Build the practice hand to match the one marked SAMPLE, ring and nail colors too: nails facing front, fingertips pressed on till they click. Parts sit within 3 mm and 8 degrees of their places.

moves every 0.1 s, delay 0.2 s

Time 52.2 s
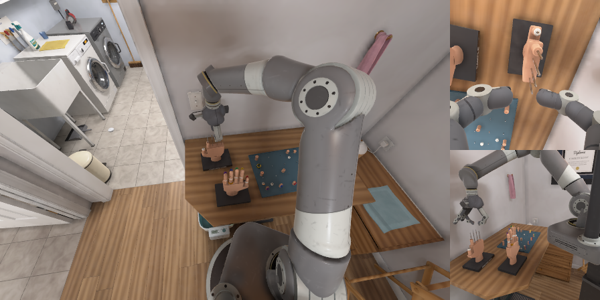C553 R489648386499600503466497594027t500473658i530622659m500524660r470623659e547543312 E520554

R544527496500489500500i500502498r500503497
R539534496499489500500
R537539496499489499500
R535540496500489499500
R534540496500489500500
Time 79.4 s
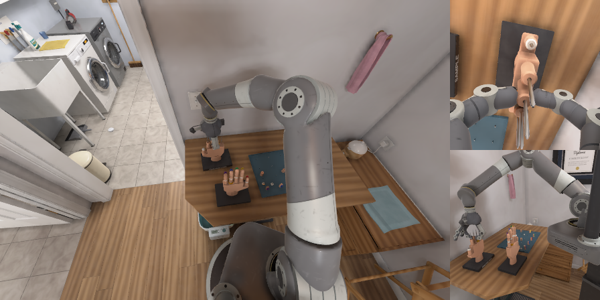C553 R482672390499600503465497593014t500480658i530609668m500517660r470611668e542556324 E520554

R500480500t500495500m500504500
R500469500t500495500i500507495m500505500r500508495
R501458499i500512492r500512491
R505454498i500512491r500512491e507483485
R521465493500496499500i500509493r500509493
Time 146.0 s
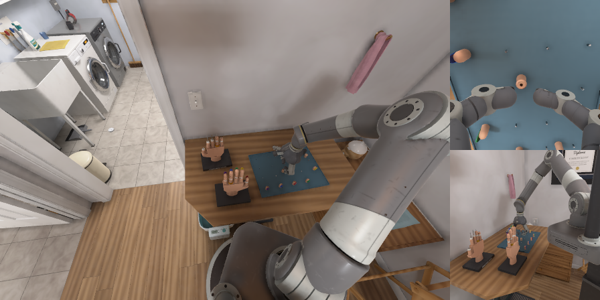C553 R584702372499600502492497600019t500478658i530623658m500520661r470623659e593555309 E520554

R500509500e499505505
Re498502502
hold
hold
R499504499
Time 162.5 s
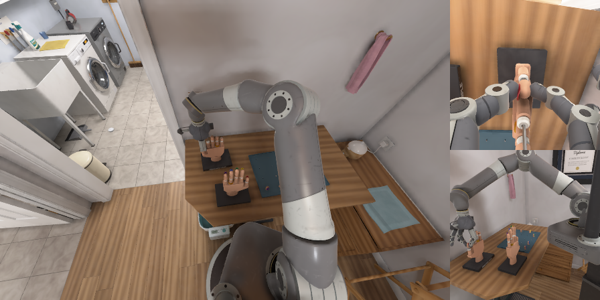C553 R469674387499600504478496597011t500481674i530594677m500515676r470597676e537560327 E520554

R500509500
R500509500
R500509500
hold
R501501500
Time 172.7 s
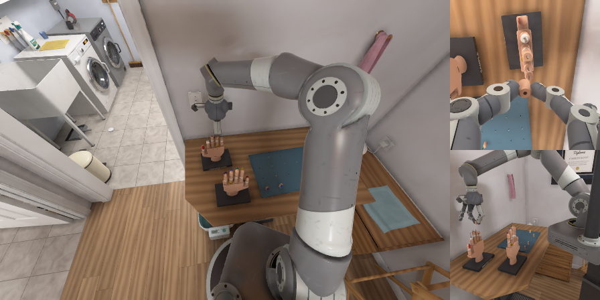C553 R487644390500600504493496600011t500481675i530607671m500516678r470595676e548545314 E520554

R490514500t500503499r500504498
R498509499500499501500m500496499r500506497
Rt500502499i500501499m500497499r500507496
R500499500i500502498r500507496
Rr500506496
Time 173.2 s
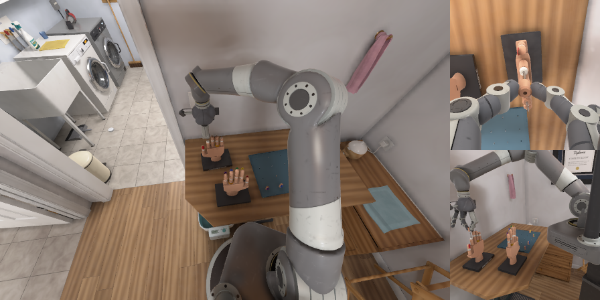C553 R476650389500600504492496600012t500481676i530608670m500516678r470601673e541549319 E520554

Ri500503498r500505497
Rm500496498
R501500500t500503499i500499500m500495498r500500499
R501501501t500504499i500497502m500494498r500497502
R501503501t500505498i500494503m500492497r500495503
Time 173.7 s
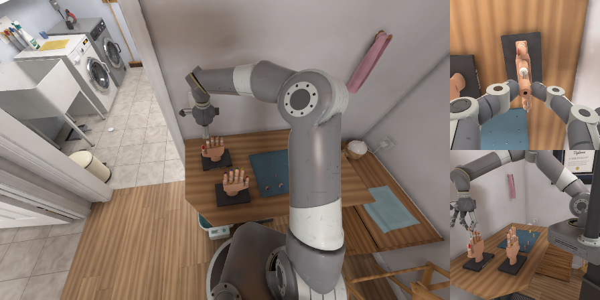C553 R476650389499600504492496600012t500481676i530611668m500516678r470610668e542549319 E520554

R500504501t500506498i500492504m500491497r500493504
R500506500i500492505r500492505
R500507499t500505498i500494504m500492497r500492504
R500509499i500494503r500493503
R500512500
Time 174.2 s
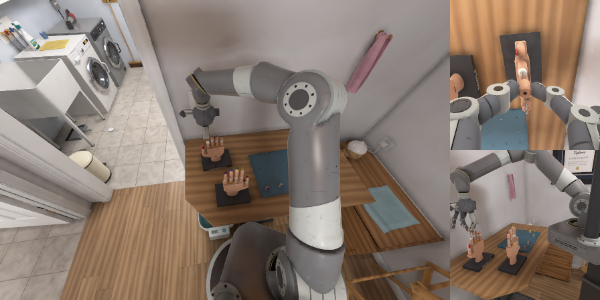C553 R476652389499600504492496600011t500481675i530602672m500516678r470603672e542550319 E520554

R500514500i500499500m500493498r500499500
R500514499
R500511499
R500507500t500504499r500502500
R500504500i500502499m500493498r500502499
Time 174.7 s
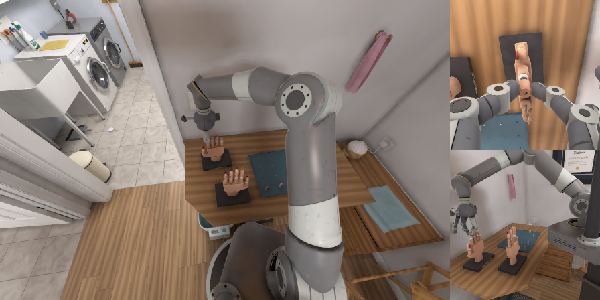C553 R476659389499600504492496600011t500482675i530597675m500516678r470596675e541552321 E520554

Rt500503499i500503499m500494498r500503499
Ri500504498m500495498r500504498
Rt500502499i500506497m500496498r500506497
Ri500508496m500497499r500508496
R501500500t500501500i500502499m500498500r500502499
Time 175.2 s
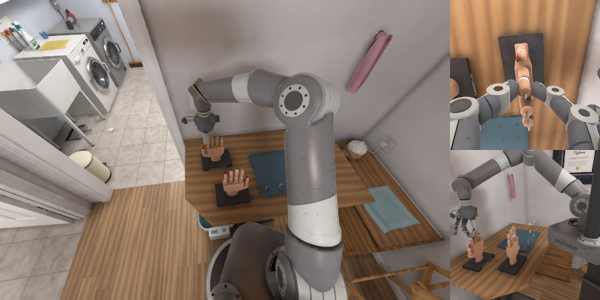C553 R476661389499600504492496600011t500481675i530600674m500516678r470600674e541553322 E520554

R501501500t500501500i500496502m500499500r500496502
R500499500t500499500m500501500
R500495500t500497500m500503500
R501486500t500499500m500501500e503496497
R504474499t500498500m500501500e505491492
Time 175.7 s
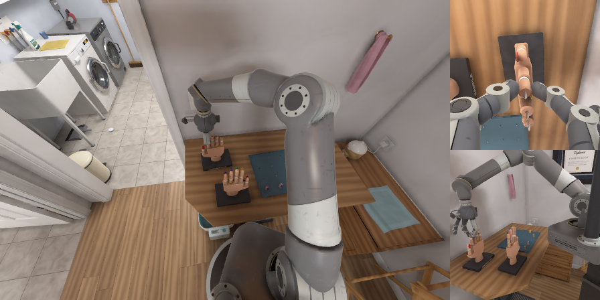C553 R476661389499600504492496600013t500481676i530602673m500517678r470602673e541553322 E520554

R515468498t500494500i500511494m500506500r500511493e510485486
R530468497i500516490r500516490e518481482
R543476496500499500500i500516489r500516490e524481480
R551488495i500513490r500512491e526483480
R554498494i500509493r500508493e526487482
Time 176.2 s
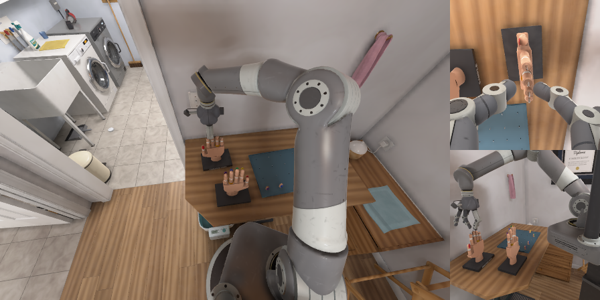C553 R483648389499600505492495600024t500475676i530610668m500523678r470610668e547546316 E520554

R554502494499499499500r500506495e525489483
R554505495i500502498
R554509495499499500500i500501499
R553513495500499500500
R552517495500499500500
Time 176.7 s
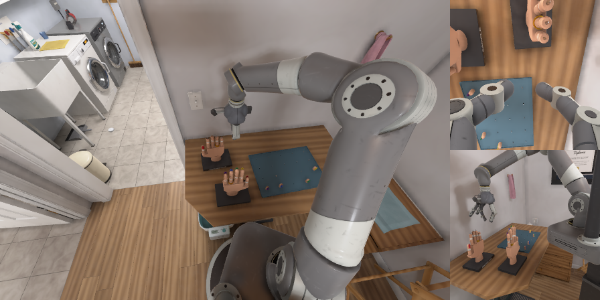C553 R513646386500600505490495599028t500473676i530624658m500524678r470624657e561539305 E520554

R551519495500499500500
R551520496500499499500e522504495
R550520495499498499500
R550520495
R551520495500499500500
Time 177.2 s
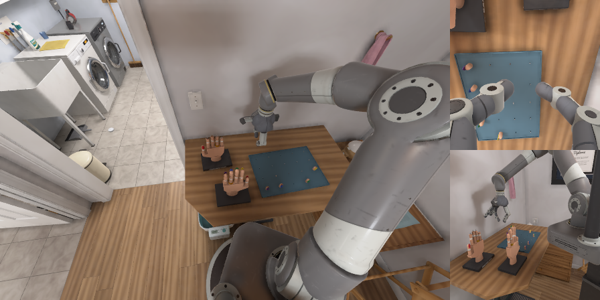C553 R542655384499600505488495599028t500473676i530625657m500524678r470624657e573538300 E520554

R551520495
R551521494500499500500
R550521495
R550520495500499499500e525512497
R550519495501498499500
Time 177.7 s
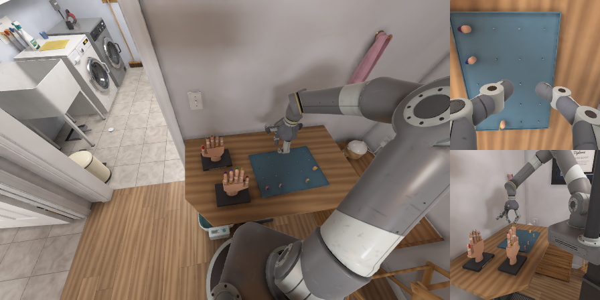C553 R570667381499600504485496599028t500473676i530625657m500524678r470624657e585542298 E520554

R551520495
R550520495500499500500
R550520495
R551520495500499499500
R551521495
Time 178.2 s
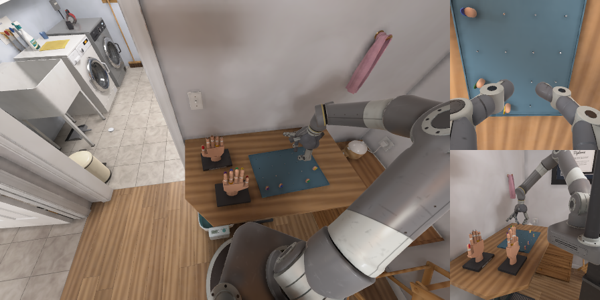C553 R599678379499600504482496598028t500473676i530625657m500524678r470624657e599550297 E520554

R549522495501499500500e525523497
R543524496e524524498
R535527496e519523502
R523526498500500499500e513520504
R511522499
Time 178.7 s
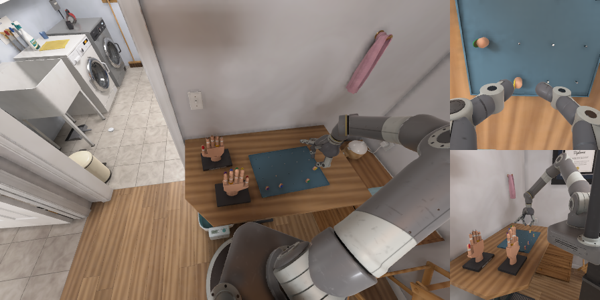C553 R626691376498600504480496598028t500473676i530625657m500524678r470624657e612562296 E520554

R504514500
R500506500
hold
hold
hold
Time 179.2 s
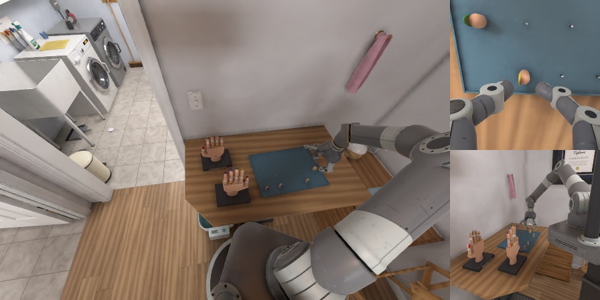C553 R633701376499600504480496598028t500473676i530625657m500524678r470624657e617570298 E520554

R500510500
R500520500m500499499
R500521500t500503499i500498501m500494498r500499501
R499516500t500502500i500499500m500499500r500500499
R499508500t500504499i500499501m500494498r500499501
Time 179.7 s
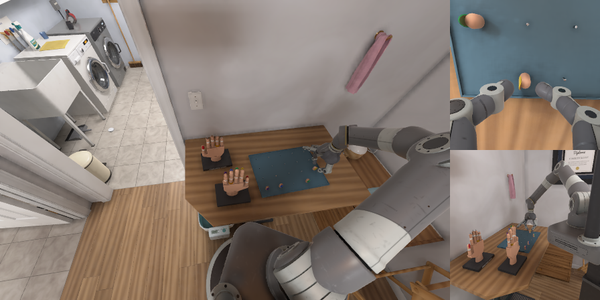C553 R633705376499600504480496598028t500473676i530625657m500524678r470624657e617572300 E520554

Rt500509498i500496504m500487496r500495505
Rt500500501i500501499m500502501r500501499
Rt500498501m500504502
R500500500t500508497i500501500m500489496r500500499
Rt500520492i500495504m500470486r500493506
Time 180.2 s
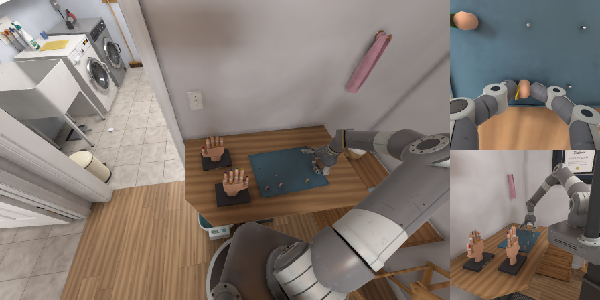C553 R632710376499600504480496598016t500478675i530622660m500517676r470621660e618575301 E520554

Rt500528487i500492506m500461478
R500499500i500492506r500492506
R500495500i500492506m500463479r500492506
R499488500i500492505r500492505
R495479500i500492505r500492505
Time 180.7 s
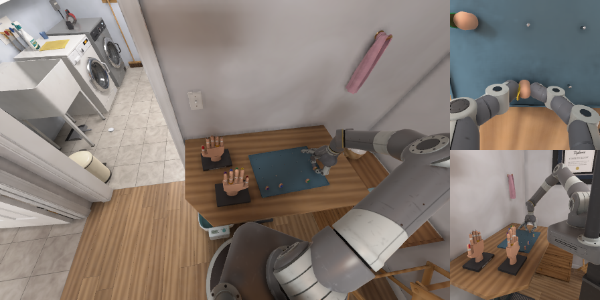C553 R633710376499600504480496598011t500481674i530616663m500515676r470616664e618575301 E520554

R489473500i500492505r500492505
R477469502i500493504r500492505
R465469504i500493504r500492505
R456472505i500493504r500493503e480476499
R452476505e480479500
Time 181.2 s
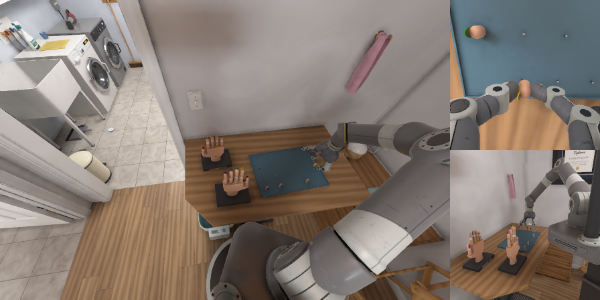C553 R627698376499600505480495598011t500481674i530605671m500515676r470604672e613565298 E520554

R452477504i500494503r500497501e478480501
R451477505r500498501e477481502
R451477505e477482502
R451477505500499500500e477483502
R452478505
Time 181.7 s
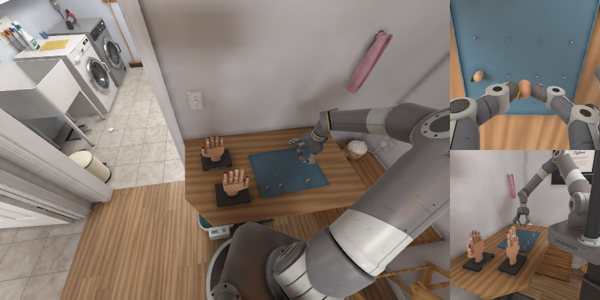C553 R601683378499600505480495598011t500481674i530596676m500515676r470596676e601552298 E520554

R451478504
R451477505
R452477505
R451477505
R451477505
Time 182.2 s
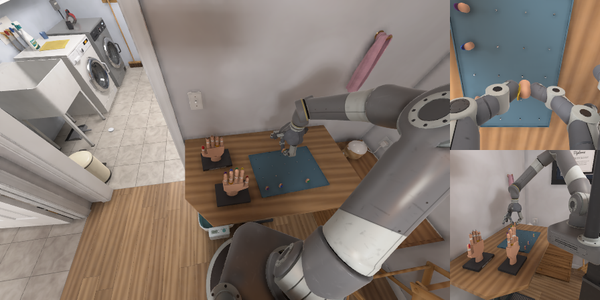C553 R573671381500600505479495598011t500481674i530595676m500515676r470595676e587543299 E520554

R452477505e483495503
R451477504499499501500e484496504
R452478504e481496504
R452478505e480497505
R451478505e480498506
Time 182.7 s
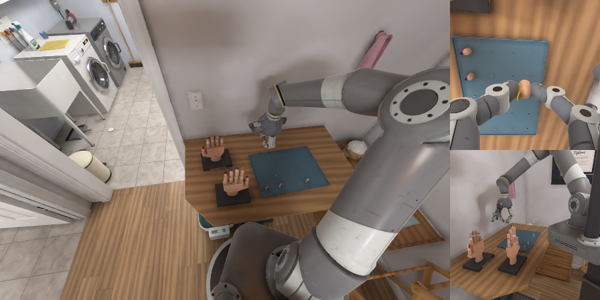C553 R546658383499600504479496598011t500481674i530595676m500515676r470595676e575539300 E520554

R450479505e480500508
R449483505e480502511
R448487505e479505513
R448491505e478508516
R447495505e477510518
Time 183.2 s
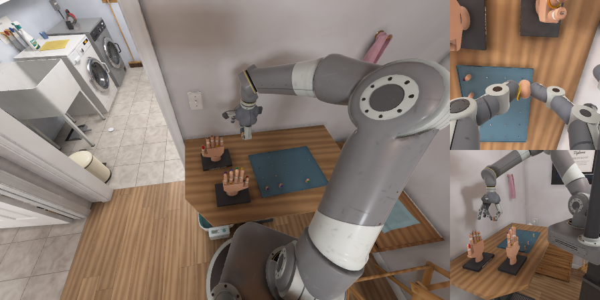C553 R518646385499600504479496598011t500481674i530595676m500515676r470595676e564538304 E520554

R446499506e475512519
R448502505e474514519
R454506504e476514517
R463510504e479514515
R476514502e487511511
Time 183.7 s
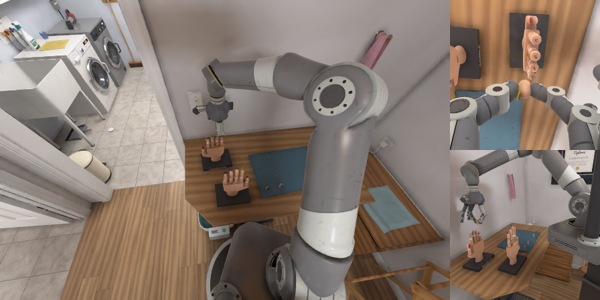C553 R488644388499600503479496598011t500481674i530595676m500515676r470595676e550544314 E520554

R489515501e495507507
R497509501
hold
hold
R500503499
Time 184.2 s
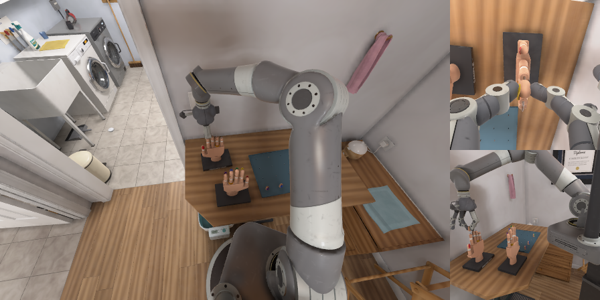C553 R476650389499600504479496598011t500481674i530595676m500515676r470595676e543550319 E520554

R500506499
R500508500
R500508500
R500507500
R500508500
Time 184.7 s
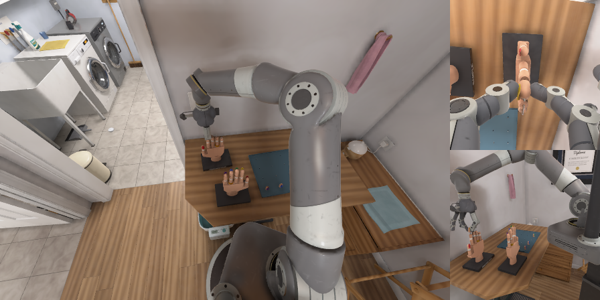C553 R476653389499600504479496598011t500481674i530595676m500515676r470595676e543551320 E520554

R500509500
R500509500
R500509500
hold
R500501500
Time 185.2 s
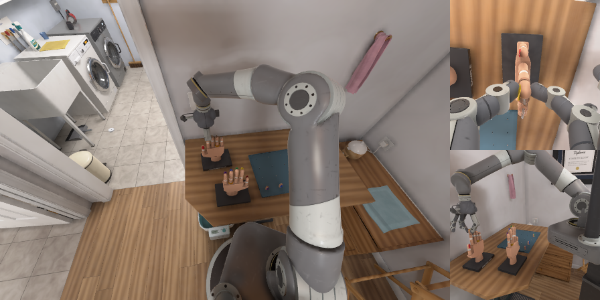C553 R476655389499600504479495598011t500481674i530595676m500515676r470595676e542552321 E520554

R500497500
hold
hold
R500500499
R500502500t500519492m500470485
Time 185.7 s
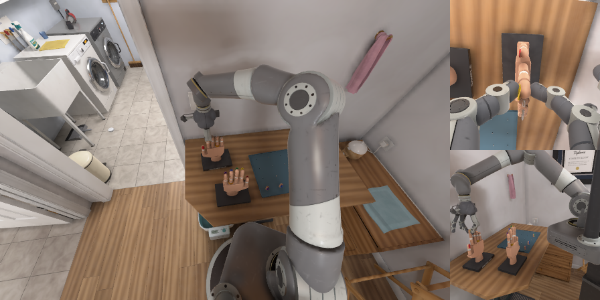C553 R476655389499600504479496598011t500481674i530595676m500515676r470595676e543552321 E520554

R500500500t500506498m500489496
R500498500t500499500m500501500
R500495499t500498500m500502500
R500490499t500497500m500503500
R500479500
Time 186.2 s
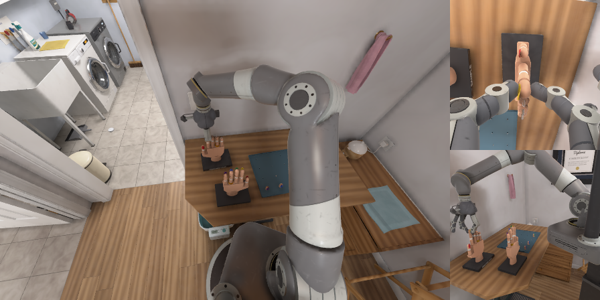C553 R476655389499600504479496598014t500480675i530595676m500516677r470595676e543552321 E520554

R502469500
R508462496t500498500i500514493m500504500r500514492
R516461491t500497501i500517491m500505501r500520489e512482481
R530474483t500497501i500517490r500520488e522479475
R542489476499500501500t500497501i500516489m500503501r500515489
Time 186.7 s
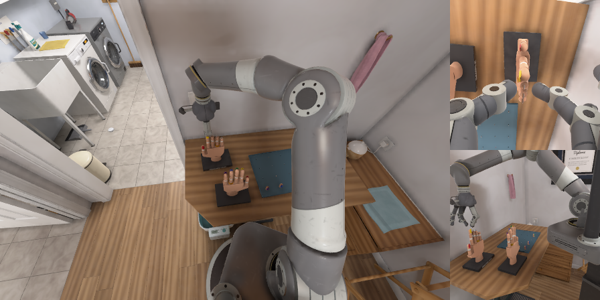C553 R477642388499600504479495598020t500477675i530598675m500520677r470598675e544546315 E520554

R547497473i500513490r500510492
R547498473499500501500i500509493r500507494
R546497473499500502500
R547497474i500504496r500502498
R548497474499501501500i500503497
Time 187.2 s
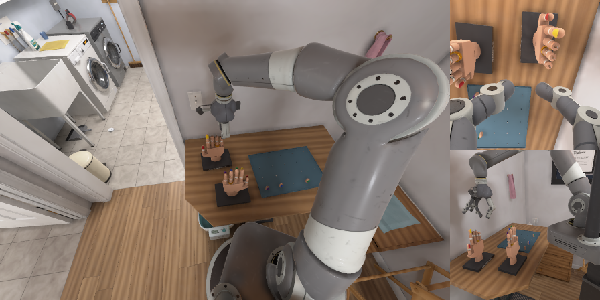C553 R499634376497600505478495598028t500474676i530621660m500524678r470622659e556533298 E520554

R547497473498501501500r500501499
R546497473498500502500i500504497
R546498474
R547497474499500501500i500502498
R546497473499501501500
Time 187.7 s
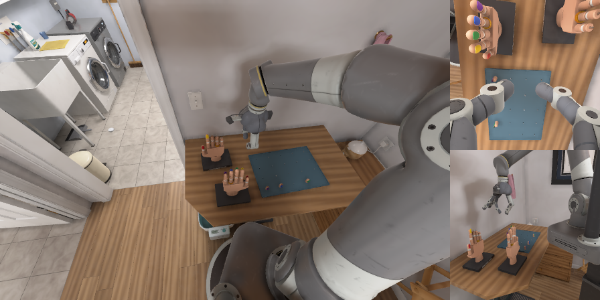C553 R525633362493600504479495598028t500473676i530623659m500524678r470624657e558523273 E520554

R546497473499501501500
R545500475498500501500
R536516481
R524534487499500500500
R512546494
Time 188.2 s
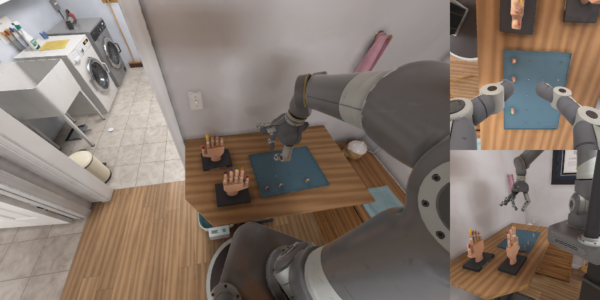C553 R551632347491600503480495598028t500473676i530625657m500525678r470624657e546520257 E520554

R503551498e541506524
R499553500e545510529
R500553501
R499554501
R498553501
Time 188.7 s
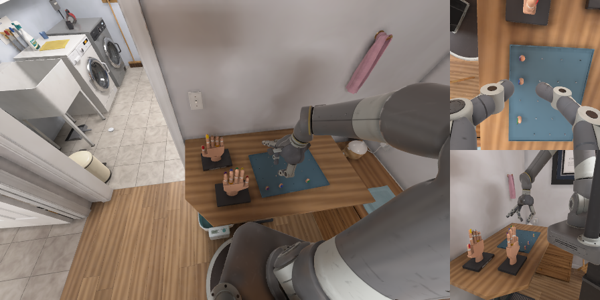C553 R558656344490599502480496598028t500473676i530625657m500525678r470625657e563523267 E520554

R498553500
R499552500
R499546500
R499539501
R499530501
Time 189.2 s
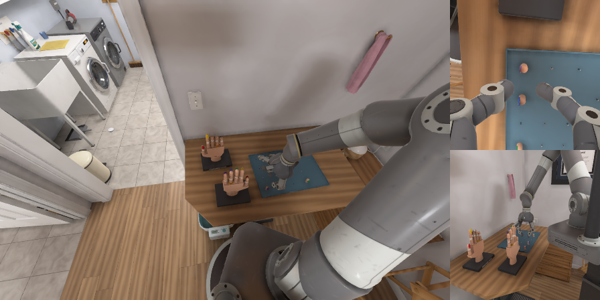C553 R558686344490599502480496598028t500473676i530625657m500525678r470625657e578535290 E520554

R499521500
R500510500
R500502500
hold
hold
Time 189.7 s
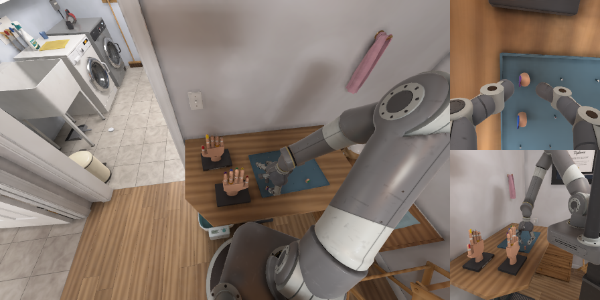C553 R558701344490600502480496598028t500473676i530625657m500525678r470625657e579543303 E520554

R500510500
R500520500
R500521501t500505499i500498502m500493498r500498502
R500516501t500502500i500499500m500498500r500501500
R500508499t500507498i500497503m500490497r500497502
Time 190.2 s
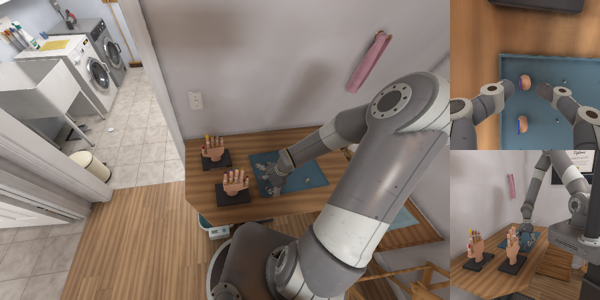C553 R558705344490600502480496598028t500473676i530625657m500525678r470625657e579545307 E520554

R500502499t500499500i500501499m500502501r500500499
Rr500502498
Rt500502501m500500502r500505496
Rm500497501
Rm500496500
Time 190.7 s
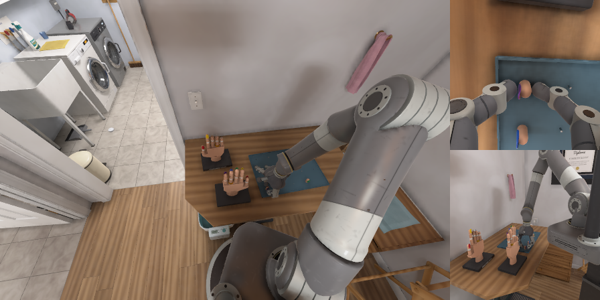C553 R558710344490600503479496598021t500476675i530623659m500521677r470620661e578548311 E520554

Rt500504500m500495500
Rt500505498m500492497
Rt500515494i500499500m500476489r500497503
R500499500t500524488i500496503m500463479r500493506
R500495500t500525488i500493505m500462479r500493506
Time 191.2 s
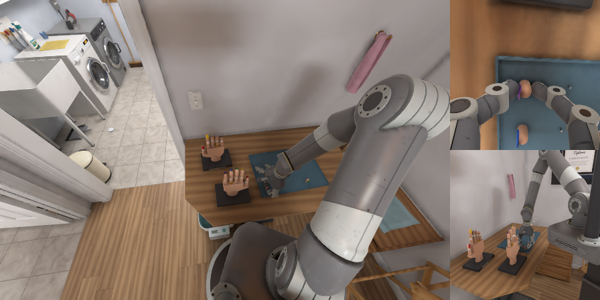C553 R558710344491600503479496598014t500480676i530621660m500517678r470625657e578548311 E520554

R500489500t500526488i500494504m500461478r500492506
R500480500t500526487i500497502m500461477r500492506
R500471500i500499500r500492506
R500461500r500492505
R500454500m500460477r500492505
